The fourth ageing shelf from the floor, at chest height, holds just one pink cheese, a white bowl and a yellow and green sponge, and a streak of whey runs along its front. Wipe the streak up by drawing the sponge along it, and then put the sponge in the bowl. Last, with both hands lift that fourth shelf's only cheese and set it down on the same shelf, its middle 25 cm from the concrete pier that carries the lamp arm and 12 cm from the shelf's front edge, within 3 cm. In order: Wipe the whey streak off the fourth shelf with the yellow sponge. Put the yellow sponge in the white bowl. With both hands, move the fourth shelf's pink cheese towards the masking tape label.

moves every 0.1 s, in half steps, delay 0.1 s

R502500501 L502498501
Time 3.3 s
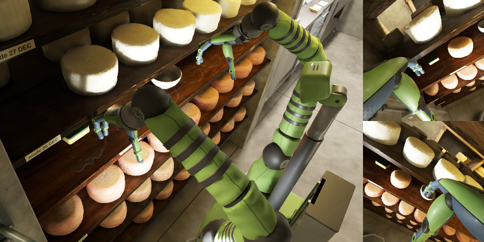C544 R545648472500600500419500559118t515472641i523610644m506610644e639648485 L476659386500600500581500441118t515527641i523390644m506390644e563653327

L501502498504500500500
L498508495510498497500
L493518491519498495500
L488528487529496492500
L484536487538494492500
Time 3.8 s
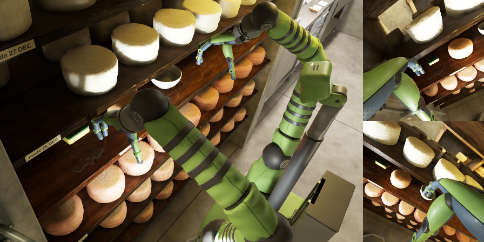C544 R545648472500600500419500559118t515472641i523610644m506610644e639648485 L475660385501600504581501442118t515527641i523390644m506390644e564653326

L481544488544492492500
L479550494548490494500
L476554501549488496500
L474556511548486498500
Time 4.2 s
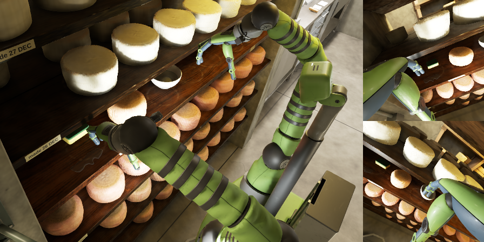C544 R545648472500600500419500559118t515472641i523610644m506610644e639648485 L473665385505598521583508445118t515527641i523390644m506390644e568656321

L471556518549484501500
L470558527549482503500
L469558533548478504500
L468560541547476506500
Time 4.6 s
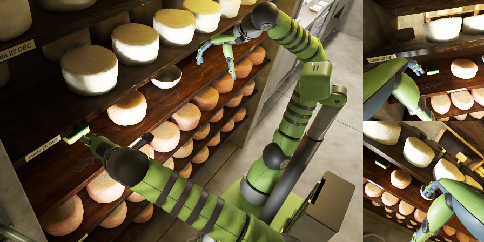C544 R545648472500600500419500559118t515472641i523610644m506610644e639648485 L468674388503587549587522456118t515527641i523390644m506390644e572660315

L468560547545474507500
L467560554545474507500
L467560555542472508500
L465558559541468506500
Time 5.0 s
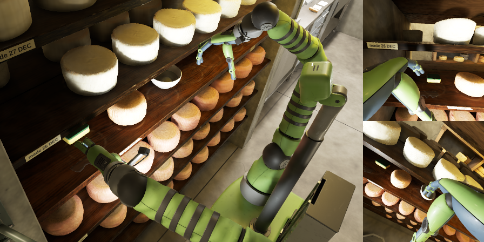C544 R545648472500600500419500559118t515472641i523610644m506610644e639648485 L462683396493573568591533474118t515527641i523390644m506390644e574663310

L465556559537464504500
L467552560534460501500
L467550560531458498500
L469544561528456494500
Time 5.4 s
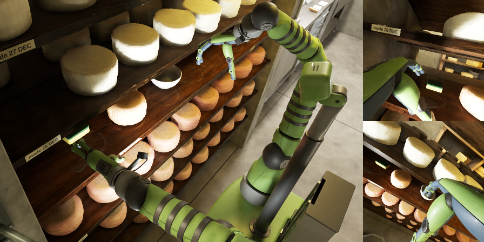C544 R545648472500600500419500559118t515472641i523610644m506610644e639648485 L456691406478557579592539497118t515527641i523390644m506390644e570665307

L470538559523456490500
L470532557518454488500
L474526554513454484500
R502498501 L475522550512454481500
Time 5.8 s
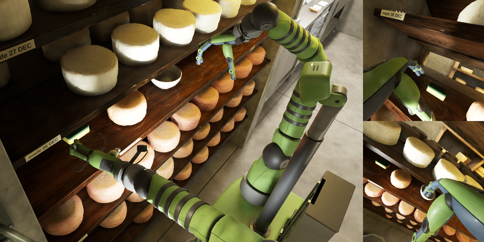C544 R545648472500600500419500559118t515472641i523610644m506610644e639648485 L450696415462547579591533523118t515527641i523390644m506390644e564659315

L476520548509454478500
L477518547507454477500
L479516547508454475500
L479516547508454475500
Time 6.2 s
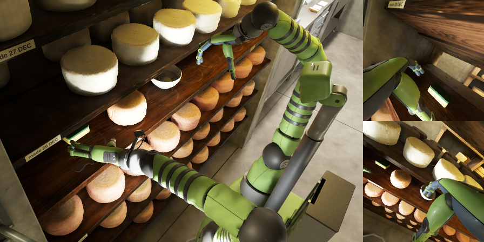C544 R545648472500600500419500559118t515472641i523610644m506610644e639648485 L445699422449548571586522547118t515527641i523390644m506390644e559652329

L480514548508454475500
L479514546508456475500
L482512544507458477500
L482510538506462481500
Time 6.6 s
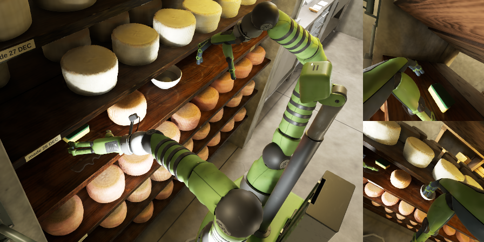C544 R545648472500600500419500559118t515472641i523610644m506610644e639648485 L441702428439552560574510567118t515527641i523390644m506390644e546650337

L487508531504470484500
L492506520503480488500
hold
hold
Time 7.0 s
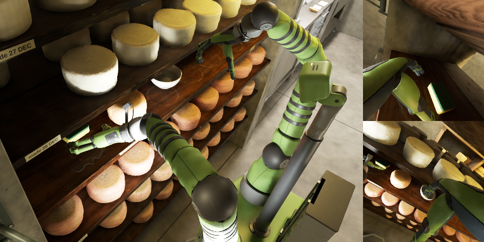C544 R544648473500600500419500559118t515472641i523610644m506610644e639648485 L438704433435557551562502578118t515527641i523390644m506390644e535650345

L502498501500498500500
hold
hold
L500500500m500501500
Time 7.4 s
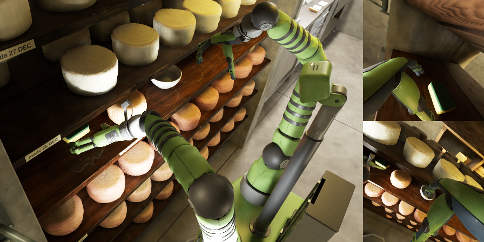C544 R545648472500600500419500559118t515472641i523610644m506610644e639648485 L438704434434558549560500580118t515527641i523390644m506390644e533650346

L493504506i500501500m500501500
L481508516t500492503i500506501m500503500
L463516528t500498501i500502500m500502500
L445524540t500495501i500503500m500502500
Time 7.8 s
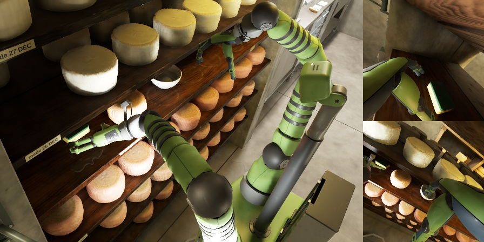C544 R545648472500600500419500559118t515472641i523610644m506610644e639648485 L437705435434558549560500580118t515527641i523391644m506391644e532650347

L435530547t500485504i499511501m500507500
L432532550t500497501i500501500m500501500
L441526543t500501500i500501500m500503500
L453520535502498501500t500509498i501495499m500498500
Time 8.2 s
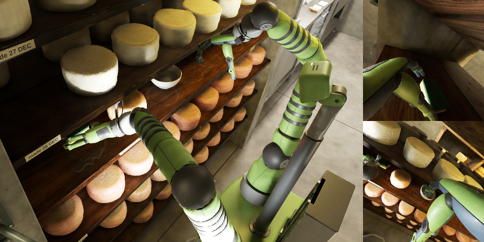C544 R544648473500600500419500559118t515472641i523610644m506610644e639648485 L428709441434558548559500580102t515515645i523400645m506396644e522652354

L472512521i500498499
hold
hold
hold
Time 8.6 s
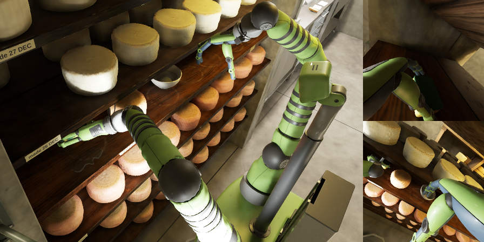C544 R544648473500600500419500559118t515472641i523610644m506610644e639648485 L422712446434558548559500581114t515524642i523395644m506395644e516654358

hold
hold
hold
hold
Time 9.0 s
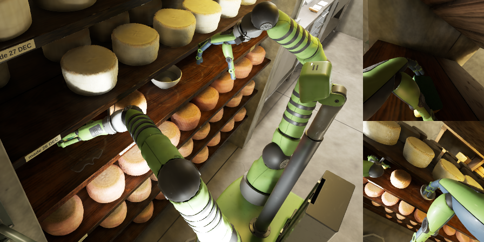C544 R544648473500600500419500559118t515472641i523610644m506610644e639648485 L422712446434557548559500581114t515524642i523395644m506394644e515655359

L505496498
hold
hold
hold
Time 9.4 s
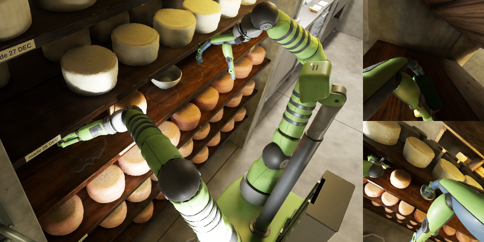C544 R544648473500600500419500559118t515472641i523610644m506610644e639648485 L422712446434557548559500581114t515524642i523395644m506394644e515654358

hold
hold
hold
hold
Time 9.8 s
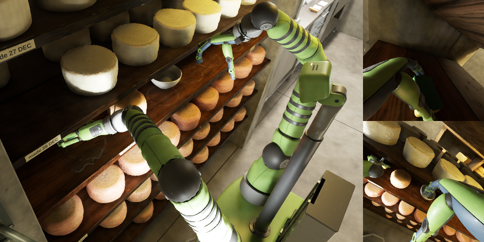C544 R544648473500600500419500559118t515472641i523610644m506610644e639648485 L422712446434557548559500581114t515524642i523395644m506394644e515654358

hold
hold
hold
hold
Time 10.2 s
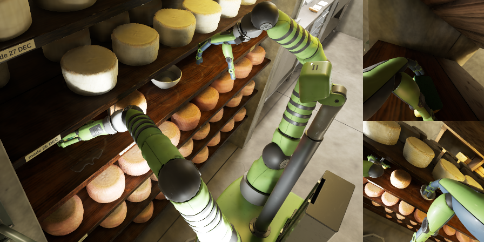C544 R544648473500600500419500559118t515472641i523610644m506610644e639648485 L422712446434557548559500581114t515524642i523395644m506394644e516654358

hold
hold
hold
hold
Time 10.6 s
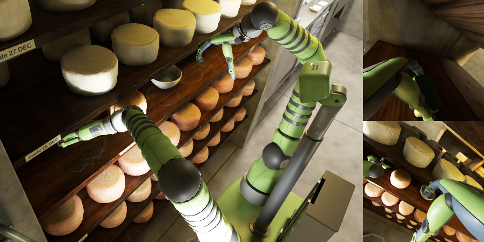C544 R544648473500600500419500559118t515472641i523610644m506610644e639648485 L422712446434557548559500581114t515524642i523395644m506394644e516654358

hold
hold
hold
hold
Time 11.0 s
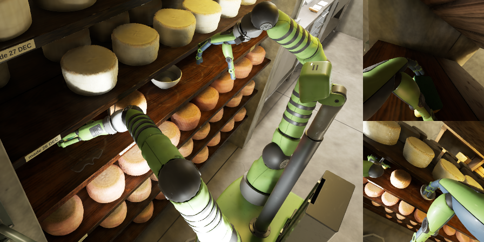C544 R544648473500600500419500559118t515472641i523610644m506610644e639648485 L422712446434557548559500581114t515524642i523395644m506394644e515654358

hold
hold
hold
Lt500492502i500504500m500503500
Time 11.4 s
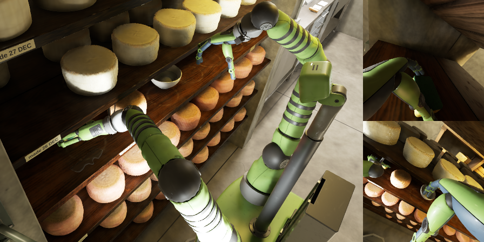C544 R544648473500600500419500559118t515472641i523610644m506610644e639648485 L422712446434557548559500581114t515524642i523395644m506394644e516654358

Lt500485501i500510500m500509500
Li500513500m500512500
Lt500490500i500512500m500512500
Li500506500m500505500
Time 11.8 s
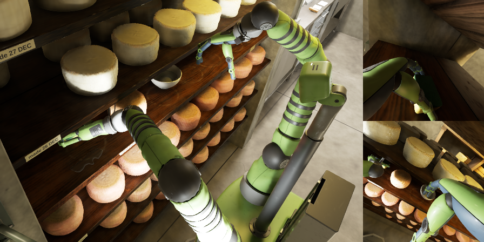C544 R544648473500600500419500559118t515472641i523610644m506610644e639648485 L422712446434557548559500581100t515516643i523401644m506400644e516654358

Li500505500m500505500
Lt500501497m500505500
hold
Lt500495499
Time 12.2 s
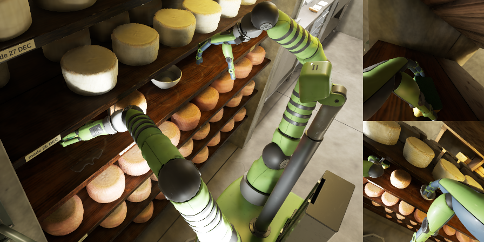C544 R544648473500600500419500559118t515472641i523610644m506610644e639648485 L422712446434557548559500581090t515513646i523409643m506407644e516654358

L503498499i500503500m500501499
Lt500492503i500507500m500503499
Lt500489504i500509500m500504500
Lm500505500
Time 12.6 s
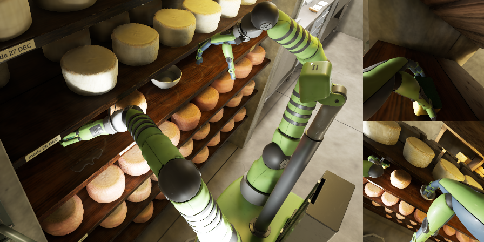C544 R545648473500600500419500559118t515472641i523610644m506610644e639648485 L422711446434557548559500581086t515511643i523411644m506409643e516654358

hold
Lt499493501
Lt499493501i499504500
hold
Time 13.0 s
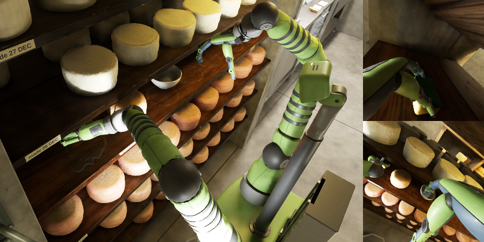C544 R545648473500600500419500559118t515472641i523610644m506610644e639648485 L422711446434557548559500581077t516506645i523415644m506411644e516654358

Li499505499m500504499
Lt500494501
L503496497
L507480492i500503500m500503500
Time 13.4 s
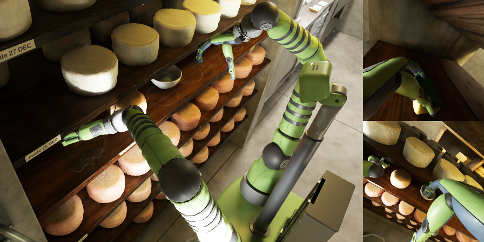C544 R545648473500600500419500559118t515472641i523610644m506610644e639648485 L422711446434557548559500581075t516504645i523417643m506412643e516654358

L512466481500502500500t500496501
L516460446499510502500m500504500
L521466407499518502500t499498500i500502500
L521478368500524500500t499499500i500501500m500503500
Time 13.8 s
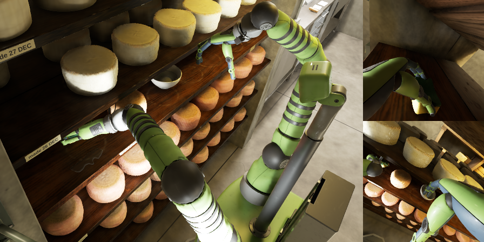C544 R544648473500600500419500559118t515472641i523610644m506610644e639648485 L423709445434557549559500581074t516504645i523418643m506412643e519653356

L523490349500528500500
L522496340500530500500t500499500
L520500340500532500500t500499500i501500500
L521504347500530500500t500499500m500502500
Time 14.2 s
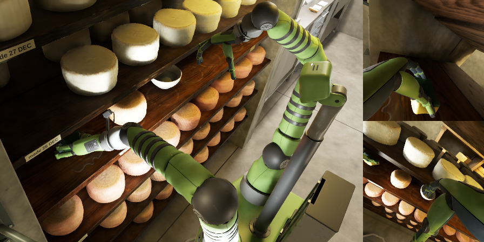C544 R545648472500600500419500559118t515472641i523610644m506610644e639648485 L426706424441557557570500571075t515506644i523418644m506413644e538650341

L521510364500526500500
L519526406500520500500i500501500
L519536454t500499500
L524536504i499501500
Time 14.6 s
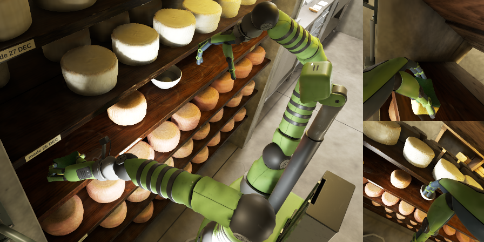C544 R545648472500600500419500559118t515472641i523610644m506610644e639648485 L429707402450557565580500561077t515507644i524417644m506412644e556650333

L534524538
L542512556
L549506565i500502500
L548502567
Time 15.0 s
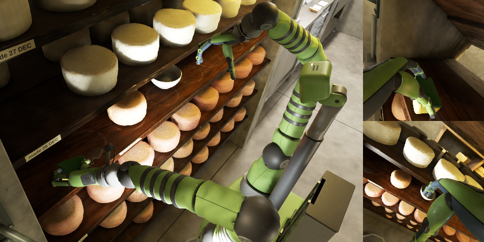C544 R545648472500600500419500559118t515472641i523610644m506610644e639648485 L433712404452557567581500559078t515507643i523415644m506412644e557650333

L549502570
L549500570
L549500570
L549500570
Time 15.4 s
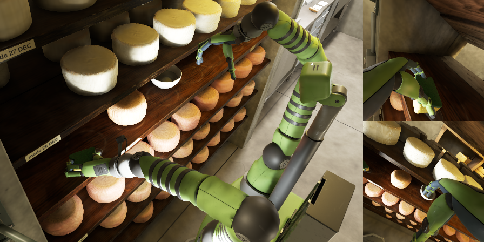C544 R545648472500600500419500559118t515472641i523610644m506610644e639648485 L441712414452557566581500559079t515507643i524415644m506412644e557650333

L549500570
L550500568
L551494566
L554474559
